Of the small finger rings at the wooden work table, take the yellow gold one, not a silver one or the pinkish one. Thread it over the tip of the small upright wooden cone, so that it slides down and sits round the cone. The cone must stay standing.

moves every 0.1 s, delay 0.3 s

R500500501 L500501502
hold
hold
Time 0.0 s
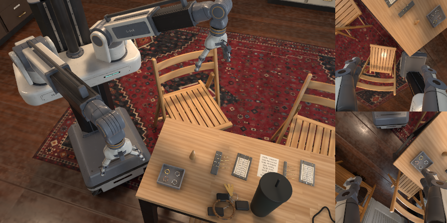C551 R457714360500600500589500546126t500425646i512574647m488574647e441657381 L545682459500600500411500454126t500575645i512426647m488426647e525632472

L501501501
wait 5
L500502501t500499500i500501500m500501500
L497505494500504500500t500491500i500509500m500509500
L492509486500508500500t500488500i500512500m500512500
L488513477500512500500t500489500i500511500m500511500
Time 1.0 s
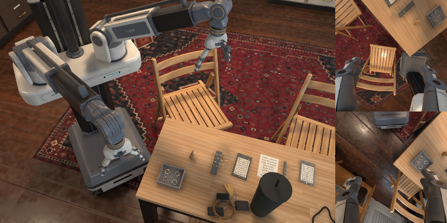C551 R457714360500600500589500546126t500425646i512574647m488574647e441657380 L545682459500600500411500454126t500575645i512426647m488426647e525632472

L485517471500514500500t500491500i500511500m500511500
L484519468499515500500t500493500i500511500m500511500
L483518468499516500500t500494500i500511500m500511500
L483518469500516500500t500494500i500511500m500511500
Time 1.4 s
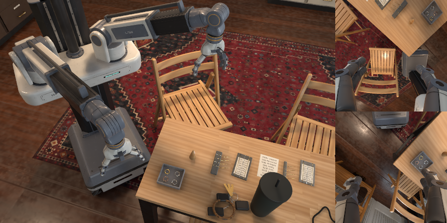C551 R457714360500600500589500546126t500425646i512574647m488574647e441657380 L541686451500600501406501466108t500563646i512438647m488438647e522634467

L483518469500516500500t500494500i500511500m500511500
L483518468499516500500t500493500i500511500m500511500
L483518468499516499500t500492500i500512500m500512500
L483518468499516499500t500491500i500512500m500512500
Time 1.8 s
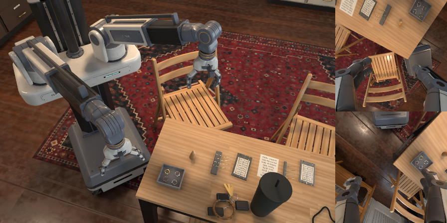C551 R457714360500600500589500546126t500425646i512574647m488574647e441657380 L533694437501600501401501489087t500555646i512451647m488451647e516640455

L484518468499515500500t500491500i500512500m500512500
L484519468499515500500t500491500i500512500m500512500
L483519469500516500500t500491500i500513500m500513500
L483519469500516500500t500489500i500513500m500513500
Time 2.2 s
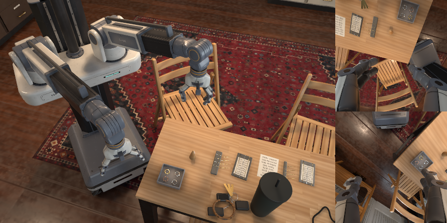C551 R457714360500600500589500546126t500425646i512574647m488574647e441657380 L525701422502600500401502513064t500546646i512465647m488465647e509646443

L484520469499516500500t500488500i500512500m500512500
L485521470499516500500t500487500i500506500m500506500
L485522471499516500500t500487499i500505499m500505499
L484523471499515500500t500486499
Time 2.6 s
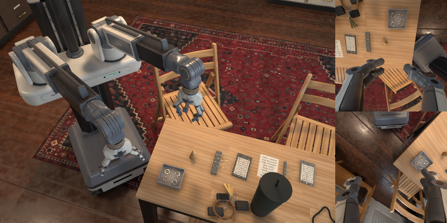C551 R457714360500600500589500546126t500425646i512574647m488574647e441657380 L518709408502600500407502536038t500535646i512479647m488479647e503653431

L484524471499515500500t500494498i500507498m500507498
L486525472499516499500t500497500i500501500m500501500
L487528474499516499500t500497499i500502499m500502499
L487530477499516500500t500489497i500506498m500506498
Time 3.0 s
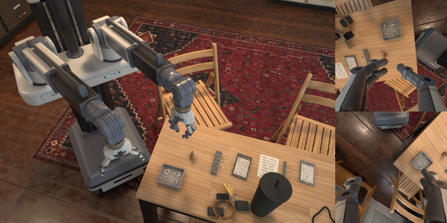C551 R457714360500600500589500546126t500425646i512574647m488574647e441657381 L511719395502600499418502557017t500519645i512485646m488485646e498660420

L489532480499516500500t500500501i500499500m500499500
L491535483499516500500t500496498i500503499m500503499
L493537486499515500500t500504502i500496502m500496502
L494535489499514500500
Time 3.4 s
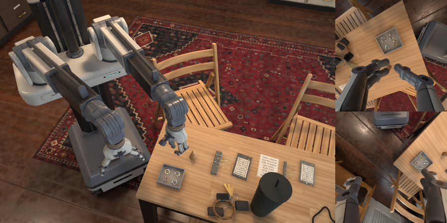C551 R457714360500600500589500546126t500425646i512574647m488574647e441657381 L505731384502600498434503575006t500512644i512490645m488490645e493670410

L496531492499512500500
L497524495499510500500t500501501
L498517496500507500500
L499509498500504500500
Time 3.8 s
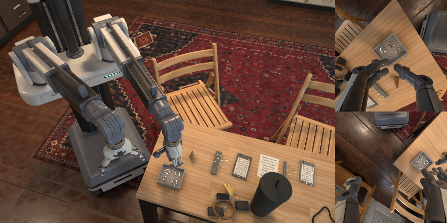C551 R457714360500600500589500546126t500425646i512574647m488574647e441657381 L502746378502600497451503587011t500515645i512487646m488487646e490682404

hold
hold
hold
hold
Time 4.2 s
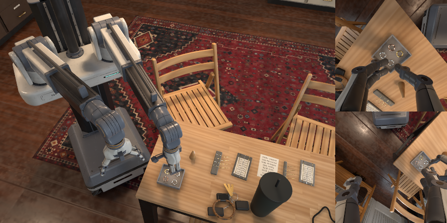C551 R457714360500600500589500546126t500425646i512574647m488574647e441657381 L501752376502600497460504591012t500515646i512487647m488487647e490689402

hold
L501501502
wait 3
L498506504500499500500
L495513508
L492519511499499500500
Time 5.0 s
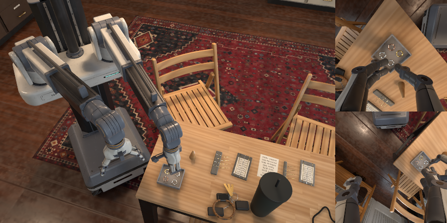C551 R457714360500600500589500546126t500425646i512574647m488574647e441657381 L501752376502600497459504591012t500515646i512487647m488487647e490689402

L491522512499498500500
L491526511
L494526509
L497522506
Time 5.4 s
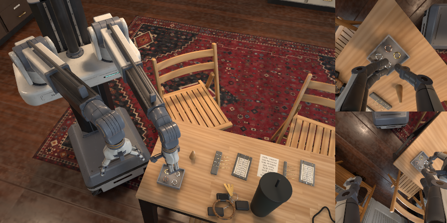C551 R457714360500600500589500546126t500425646i512574647m488574647e441657381 L499756379502600496458504591012t500515646i512486647m488486647e488693405

L499515502
L500508501
hold
hold
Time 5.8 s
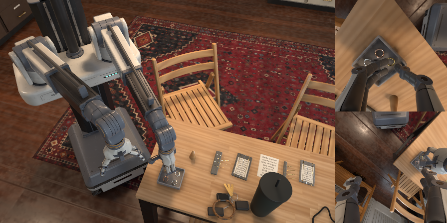C551 R457714360500600500589500546126t500425646i512574647m488574647e441657381 L496767382502600496457504590012t500515646i512486647m488486647e485701408

hold
L501502500
L501504500
L501505500
L500505501
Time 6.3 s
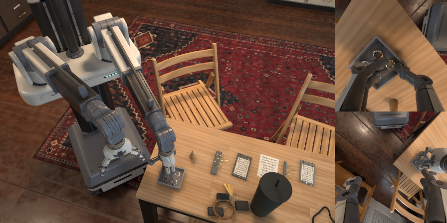C551 R457714360500600500589500546126t500425646i512574647m488574647e441657381 L496769382502600496457504590012t500515646i512486647m488486647e485703408

L500503501
hold
hold
Lt500495500i500505500m500505500
L500503502
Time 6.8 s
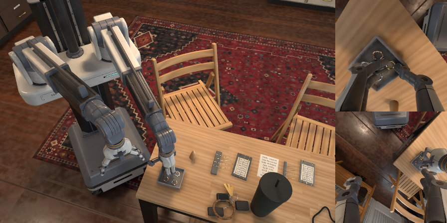C551 R457714360500600500589500546126t500425646i512574647m488574647e441657381 L496770382502600496457504590011t500515645i512486647m488486647e485704408

Li500505500m500505500
Lt500501500i500507500
Li500507499m500501499
Lt500499500i500503499m500502499
Lt500492497i500506497m500506498
Lt500486495i500510495m500510496
Lt500483493i500513494m500513495
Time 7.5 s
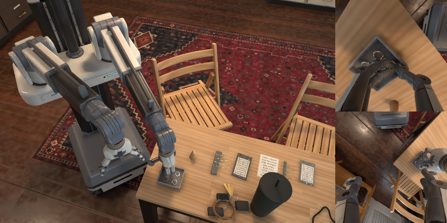C551 R457714360500600500589500546126t500425646i512574647m488574647e441657380 L496770382502600496457504590006t500514646i512490648m488490647e485704408

hold
L500502501
L500502501500499500500t500486493m500512494
L500501501
L500500501500500500500
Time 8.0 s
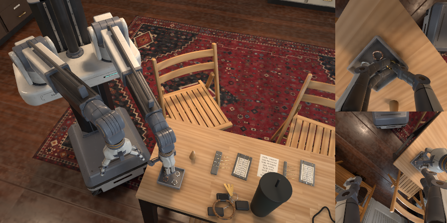C551 R457714360500600500589500546126t500425646i512574647m488574647e441657380 L496770382502600496457504590003t500511645i512490647m488491647e485704408

L500498501t500488494i500511495m500510495
L501492502t500490496i500510496m500508496
L501485502
L502476502
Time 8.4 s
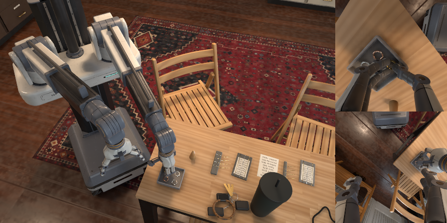C551 R457714360500600500589500546126t500425646i512574647m488574647e441657380 L496770382502600496456504590003t500511645i512490647m488491647e485704408

L503468503501500501500
L510469507
L520477513
R501501502 L528487518501500500500
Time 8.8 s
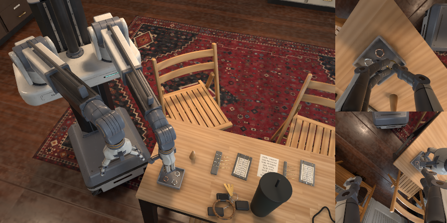C551 R457714360500600500589500546126t500425646i512574647m488574647e441657381 L496763382502600496456504590003t500511645i512490647m488492647e485698408

L532495521
L533499522501500501500
L533500522501500501500
L532501520501500500500
